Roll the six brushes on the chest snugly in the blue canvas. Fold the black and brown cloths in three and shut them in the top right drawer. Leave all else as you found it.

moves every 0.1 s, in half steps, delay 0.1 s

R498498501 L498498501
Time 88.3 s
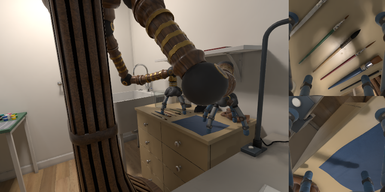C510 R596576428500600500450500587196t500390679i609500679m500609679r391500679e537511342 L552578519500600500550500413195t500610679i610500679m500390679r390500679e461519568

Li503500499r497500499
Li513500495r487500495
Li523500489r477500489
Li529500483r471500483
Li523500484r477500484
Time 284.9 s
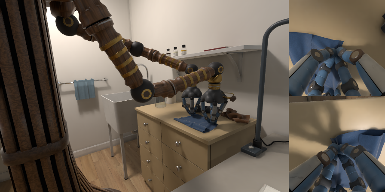C510 R594577448499600502405498531005t500491683i508503680m501516680r490501684e497522413 L577577486501600498532502595007t500511682i508499679m502484680r493499682e488462524

R511496514500496500500 L499496510500496500500
R509498513 L498498508500496500500
R507498510502498499500 L498498508500496500500
R506496508502496499500
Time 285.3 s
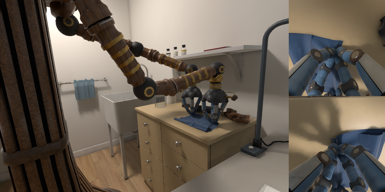C510 R596577451498600503404498529005t500491683i508503680m501516680r490501684e499520414 L577577488501600497529502596007t500511682i508499679m502484680r493498682e487462525

R505496506 L497496503498498499500
L497498503
hold
hold
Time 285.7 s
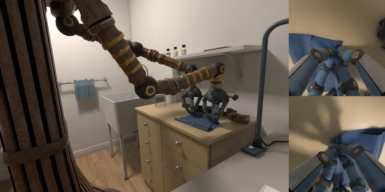C510 R597576452499600503404498528005t500491683i508503680m501516680r490501684e500519415 L577577488501600497528503596007t500511682i508499679m502484680r493498682e487462525

hold
hold
hold
L496496501
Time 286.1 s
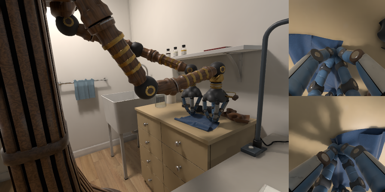C510 R597576452499600503404498528005t500491683i508503680m501516680r490501684e500519415 L577577488501600497528503596007t500511682i508499679m502484680r493498682e487462525

hold
hold
L498498501
hold
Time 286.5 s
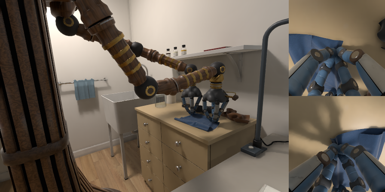C510 R597576452499600503404498528005t500491683i508503680m501516680r490501684e500519415 L577576489501600497528503596007t500511682i508499679m502484680r493498682e487462526

hold
hold
hold
hold
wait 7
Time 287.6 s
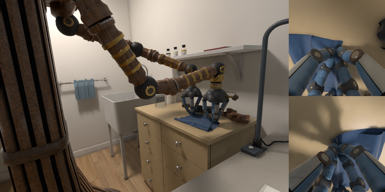C510 R597576452499600503404498528005t500491683i508503680m501516680r490501684e500519415 L577576489501600497528503596007t500511682i508499679m502484680r493498682e487462526

hold
hold
hold
hold
hold
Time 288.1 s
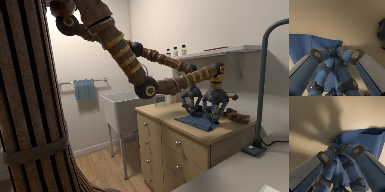C510 R597576452499600503404498528005t500491683i508503680m501516680r490501684e500519415 L577576489501600497528503596007t500511682i508499679m502484680r493498682e487462526

hold
hold
hold
hold
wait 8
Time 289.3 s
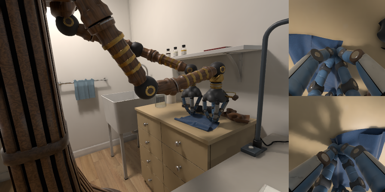C510 R597576452499600503404498528005t500491683i508503680m501516680r490501684e500519415 L577576489501600497528503596007t500511682i508499679m502484680r493498682e487462526

hold
hold
hold
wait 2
R496496499 L494496500
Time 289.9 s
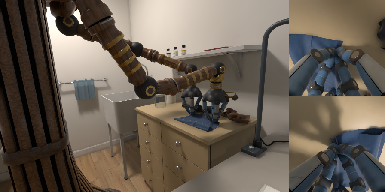C510 R597576452499600503404498528005t500491683i508503680m501516680r490501684e500519415 L577576488501600497528503596007t500511682i508499679m502484680r493498682e487462526

R494494498 L492494500e503494497
R494490498 L492490500
R492488498 L492488500
R493488496 L490488499
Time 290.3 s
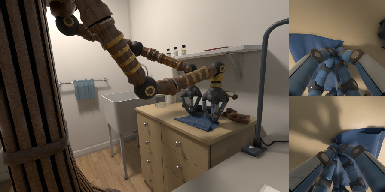C510 R596575452499600503404498528005t500491683i508503680m501516680r490501684e499520414 L576575488501600497528503596007t500511682i508499679m502484680r493498682e487460527

R491488495 L488488497
R491486495 L488486497
R489484495 L487486496
R488484492499500502500 L485484495
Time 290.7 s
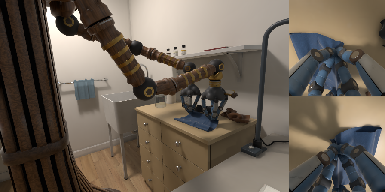C510 R594572451499600503404498528005t500491683i508503680m501516680r490501684e498521414 L574572487501600497528503596007t500511682i508499679m502484680r493498682e486459530

R486482492 L483482493
R484482491 L483482493
R484484491 L483482495r516502492
R484484491 L483484493
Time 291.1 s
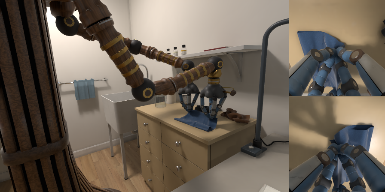C510 R592569449498600503404497528005t500491683i508503680m501516680r490502684e497522413 L571569486502600497528503596006t500511682i508499679m501485680r493498682e485456533

R484484491 L483484493
R484486491 L482484491500500500500
R482488491 L482486491t500486493
R479488492501500498500 L482488491501500498500e500488506
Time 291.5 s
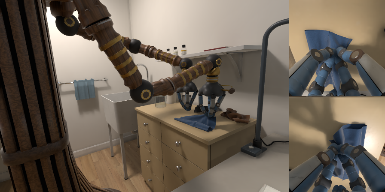C510 R588566446499600503404498528005t500491683i508503680m501516680r490502684e494523411 L567566484502600497528502596006t500511682i508499679m501485680r493498682e484455536

R481488492 L480490490
R482490491501500496500 L478490489502500499500t500492495i494501497m499508496r507502493
R480492490 L478490489503500497500t500494495i496501498m499505497r504501494
R478492489503500497500 L480490490501500496500m499506497r505501494
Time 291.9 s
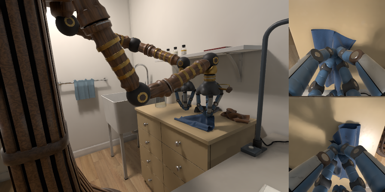C510 R585564445501600504404500528005t500491683i508503680m501516680r490502684e490526408 L563564481504600499528500596007t500511681i508499679m501485680r491498681e483451539

R478492489503500497500 L480492490501500496500t500493495i495500497m499507496r507501494
R478494489501500496500 L478494489501500496500
R480494490501500496500 L478494489503500497500t500493496i496500497
R478496489503500497500 L478496489503500497500
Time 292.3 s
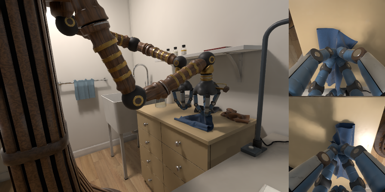C510 R580563442505600506404503528005t500491683i508503680m501516680r490502684e485529405 L559563479507600500528498596007t500511680i508499678m500485680r491498680e482450541

R480498490503500497500 L478498489501500496500i496499498
R481500488 L478500489501500496500r507500496e499496504
R480500490501500496500 L480500490501500496500t500494497i496499498
R480502490 L480502490501500496500
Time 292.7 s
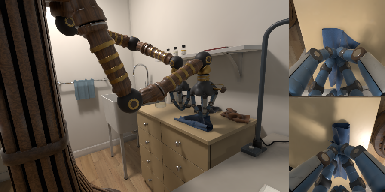C510 R577563440507599508404505528005t500491683i508503680m501516680r490502684e481532401 L555563477510599501527496596007t500511680i508498678m500485680r491498680e482449543

R481502492503500497500 L482502491503500497500m499507497
R483502493 L484502491503500497500i497499498
R486502492501500498500 L486502492m499506497
R487502494501500498500 L487502494501500498500
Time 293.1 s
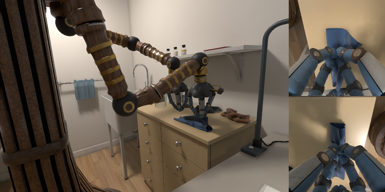C510 R574564438509599509404506528005t500491683i508503680m501516680r490502684e477533398 L553564475512599503527494596007t500511680i509498678m500485680r491498680e481449543

R489504495502500499500 L488502497i497499498
R491502495502500499500 L490502497501500498500t500495496
R493500496501500498500 L490500497i497498498
R494500498 L494500498t500495497m498506496
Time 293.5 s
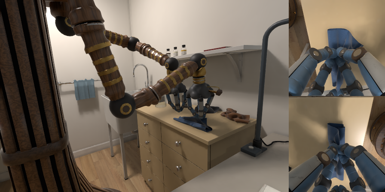C510 R572565437510599510404507528005t500491683i508503680m501516680r490502684e475534395 L551565474513599503527493596007t500511680i509498678m500485680r491498680e481449544

hold
hold
L498498499
hold
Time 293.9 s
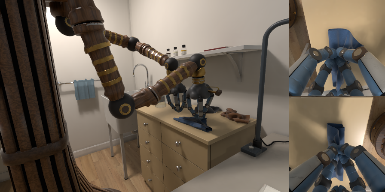C510 R572565437510599510404507528005t500491683i508503680m501516680r490502684e475534395 L551565474513599503527493596007t500511680i509498678m500484679r491498680e481449544

Lt500496498i498499499r506500497
L501498502t500505500i507498501m499498499r497500499
L505498504t500522500i524498502m499483500r479501500
L510500507498500499500t500531500i536498502m499474500r475501498
L514500508496500499500t500528500i529501501m499476501r470501500
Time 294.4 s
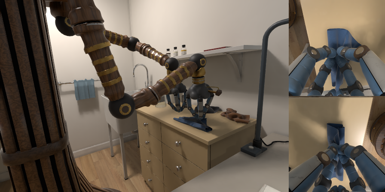C510 R572565437510599510404507528005t500491683i508503680m501516680r490502684e475534395 L553565475513599503527493596039t500530680i527496679m499471679r477498679e481450543

L518500511496500499500t500514499m500485500e501502498
L519500512496500499500t500504499i505502500m500494500
L522500511496500499500r496501500
L521502513496500499500t500499500i500501500m501500500
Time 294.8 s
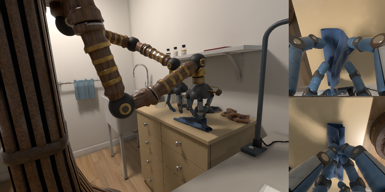C510 R572565437510599510404507528005t500491683i508503680m501516680r490502684e474534395 L557565477514599500527496596067t500544679i543497679m499457679r458499679e481450543

L521502513494500498500i499501500
L521500513t500499500
L521500513496500499500t500499500i499501500r501500500
L522500511496500499500m500501500
